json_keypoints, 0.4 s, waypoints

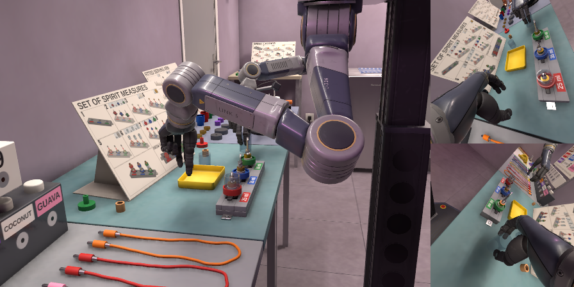R 331 -176 71, 0 0 -100, 9 100 0, 33, tips 15 22 124, 23 71 125, 6 71 125, -10 41 57, -22 41 51. L 393 270 133, 0 0 -100, -50 87 0, 46, tips 15 -16 124, 24 -77 125, 6 -77 125, -10 -40 66, -22 -39 60. Base. Camera 98 1115 447, 24 -93 -28, -97 -24 -4
{"right": {"points": [330.9, -176.6, 190.8, 328.8, -202.8, 70.7, 333.7, -149.6, 70.9], "thumb": [14.8, 22.2, 124.3], "index": [23.3, 70.7, 125.4], "middle": [6.1, 70.7, 125.3], "ring": [-9.7, 41.0, 57.0], "little": [-21.8, 41.2, 51.5]}, "left": {"points": [392.2, 270.3, 252.9, 376.2, 298.7, 132.8, 409.0, 241.5, 133.0], "thumb": [14.6, -16.1, 124.3], "index": [23.7, -77.4, 125.2], "middle": [6.1, -76.9, 124.8], "ring": [-10.0, -40.0, 66.1], "little": [-21.6, -38.7, 59.7]}, "base": [0.0, 0.0, 0.000]}

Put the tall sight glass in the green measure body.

{"right": {"points": [324.8, -149.8, 222.8, 326.4, -168.5, 102.8, 323.3, -130.2, 102.9], "thumb": [15.8, 36.4, 121.2], "index": [22.9, 64.2, 123.9], "middle": [6.5, 64.6, 123.2], "ring": [-10.2, 42.9, 55.6], "little": [-21.7, 42.1, 51.0]}, "left": {"points": [392.2, 270.3, 252.9, 376.1, 298.8, 132.8, 409.0, 241.5, 133.0], "thumb": [14.7, -16.2, 124.3], "index": [23.7, -77.5, 125.2], "ring": [-10.1, -40.1, 65.4], "little": [-21.3, -38.7, 59.8]}, "base": [-0.2, 0.0, 0.000]}
